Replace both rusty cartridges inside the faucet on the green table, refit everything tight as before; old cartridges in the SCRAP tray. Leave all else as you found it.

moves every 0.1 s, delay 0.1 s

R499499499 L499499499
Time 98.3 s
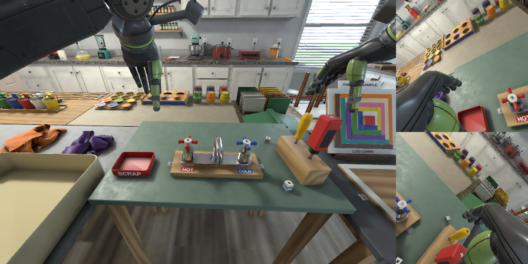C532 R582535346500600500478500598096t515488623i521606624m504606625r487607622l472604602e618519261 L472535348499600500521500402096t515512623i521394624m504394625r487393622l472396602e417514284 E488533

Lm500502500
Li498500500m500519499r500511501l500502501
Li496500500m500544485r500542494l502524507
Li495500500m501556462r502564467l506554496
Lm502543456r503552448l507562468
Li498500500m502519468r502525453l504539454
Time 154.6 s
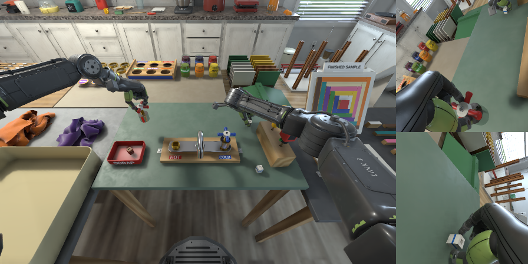C548 R560631387542589483539499592015t515526625i515567626m507544574r490540566l479539559e575571310 L441600375500600500429500430011t515472624i515437625m507455563r490457556l478459551e388544292 E500548

Rt500506500i500494500
Rt500505500i501494500
Rt500506500i501493500
Rt500506498i501493498
Rt502517494i503483493m500500498r500500498l500500498
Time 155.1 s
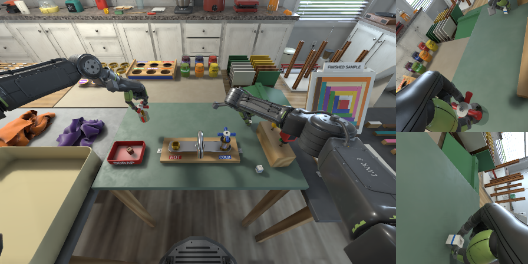C548 R560631387542589482540500592006t515531625i515561627m507544574r490540566l479539559e575571311 L441600375500600500429500430011t515472624i515437625m507455563r490457556l478459551e388544292 E500548

Rt503526489i505475488m500500497r500500497
Rt503529488i505473487l501500497
Rm500500497r500500497
Rm500500497r500500497l501501498
Rm500500497l500500498
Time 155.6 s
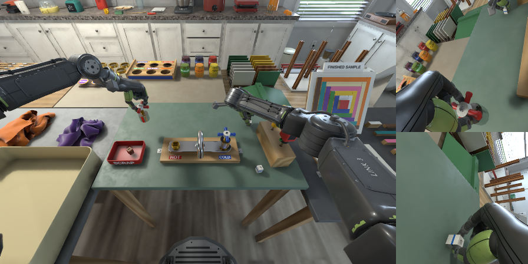C548 R560631387542589482539500592004t515533624i516560625m507544570r490540562l479539556e575571311 L441600375500600500429500430011t515472624i515437625m507455563r490457556l478459551e388544292 E500548

R501497498t504528488m500500497r500500497l500500498
R499487497500496500500
R495476496500491500500m500500497r500501497l500501498
R483469491500482500500e518481498
R469467485500474500500m500500497l500501498e520481496
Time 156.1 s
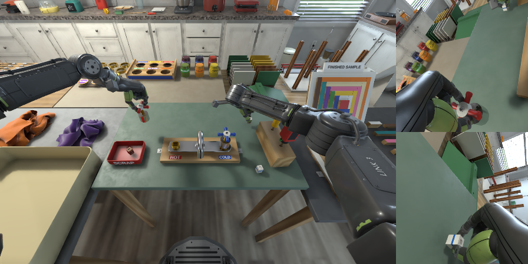C548 R558624386544589487530499595004t515533624i516560625m507544566r491540558l479540553e578568310 L441600375500600500429500430011t515472624i515437625m507455563r490457556l478459551e388544292 E500548

R459469481499470500500r499501498e515486496
R454473480499469500500e509487498
R452479479499470501500
R450483477499470501500t505527489m500501499r500502499l500501499
R449484477500471501500
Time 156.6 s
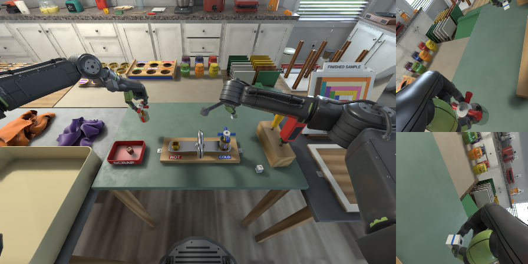C548 R534610377544589512473500596004t515533624i516560625m507544563r490541556l479541552e586560308 L441600375500600500429500430011t515472624i515437625m507455563r490457556l478459551e388544293 E500548

R449486477500471501500e494494503
R450490476499470500500e492493504
R450492475499470500500e491496504
R450494474500471501500e487499505
R451496474500470501500e486500505
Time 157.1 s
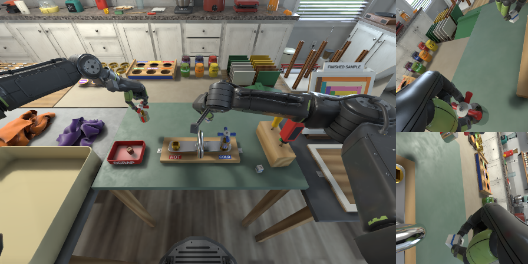C548 R505604365531589534425500566004t516533624i516560625m507545563r490543556l478542551e583557310 L441600375500600500429500430011t515472624i515437625m507455563r490457556l478459551e388545293 E500548

R453502473499469500500e485503505
R454505473499469501500e484503505
R461513472500469501500e488508503
R469520473500471501500e490510502
R483523481499480501500
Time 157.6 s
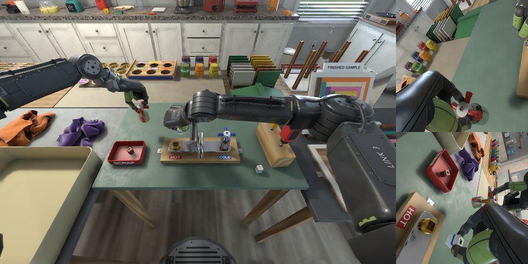C548 R479608350506589545401500513004t516533624i516560625m507545563r490543556l478542551e575559313 L442600375500600500429500430011t515472624i515437625m507455563r490457556l478459551e388545293 E500548

R494522489499489501500
R500514495
R501504498500499500500
hold
hold
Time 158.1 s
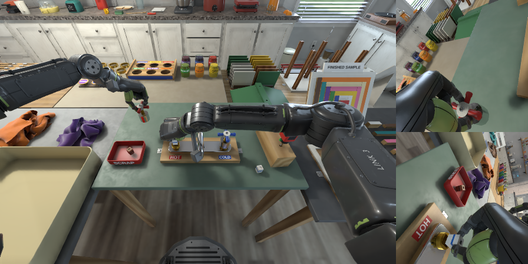C548 R475616346499589545400500498004t516533624i516560625m507545563r490543556l478542551e573563312 L442600375500600500429500430011t515472624i515437625m507455563r490457556l478459551e388544293 E500548

R501499499
R501502499500501500500
R501506500500502500500
R501506500
R501505499
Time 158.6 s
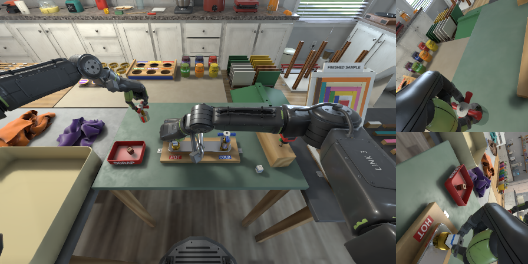C548 R475618347500589545400500500004t516533624i516560625m507545563r490543556l478542551e573564313 L442600375500600500429500430011t515472624i515437625m507455563r490457556l478459551e388544293 E500548

R501505499
R502505499
R502506499
hold
R502505499
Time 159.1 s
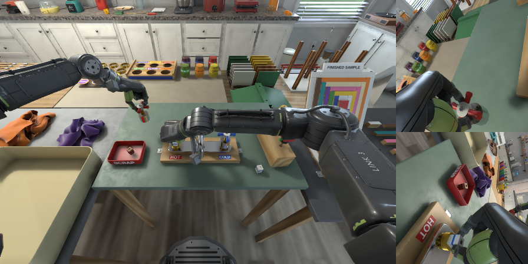C548 R475619347500589545400500500004t515533624i516560625m507545563r490543556l478542551e573566313 L442600375500600500429500430011t515472624i515437625m507455563r490457556l478459551e388544293 E500548

hold
R502505499
hold
hold
R502506499t507537482i507465481
R502509499t508539480i508463479
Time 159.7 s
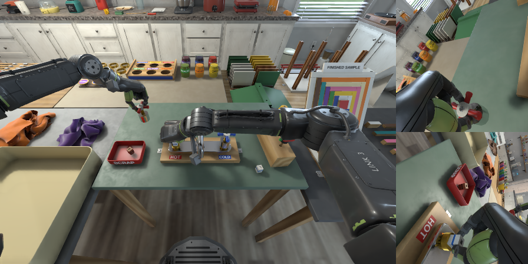C548 R475620347500589546400500500004t515533624i516560625m507545563r490543556l478542551e573566313 L442600375500600500429500430011t515472624i515437625m507455563r490457556l478459551e388545293 E500548

R502511499t508539479i508463478
R502512500
R502512500
R503513500t506539480i508462478
R503514500
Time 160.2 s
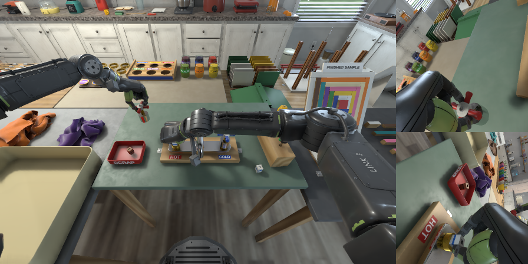C548 R475621348499589546400499500004t514533624i516559625m507545563r490543556l478542551e572567313 L441600376500600500429500430011t515472624i515437625m507455563r490457556l478459551e388545294 E500548

R503514500
R503515500
hold
R502515500
hold
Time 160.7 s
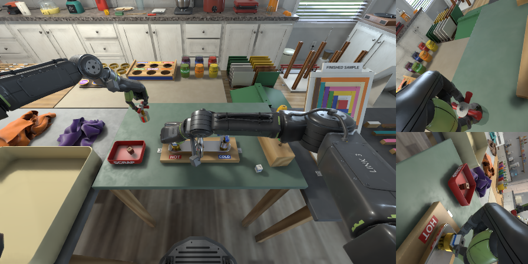C548 R474621348499589546400499500004t513533624i516559625m507545563r490543556l478542551e572567313 L441600376500600500429500430011t515472624i515437625m507455563r490457556l478459551e388545294 E500548

hold
hold
Lt503481494i503517494m500500499
hold
R500500500500500500500
